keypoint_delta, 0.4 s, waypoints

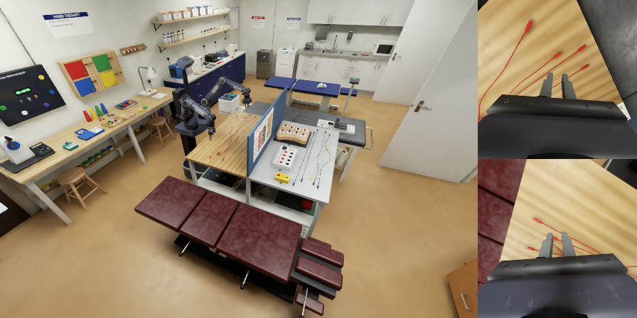R -298 1099 1623, -14 99 -7, -12 5 99, 18. L 82 1098 2307, 0 99 17, 91 -7 41, 17. Base. Camera 1270, -1 64 77, 100 2 0

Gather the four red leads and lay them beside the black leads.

R554550486500495482474495474 L560552516519494506512494538 B500500500
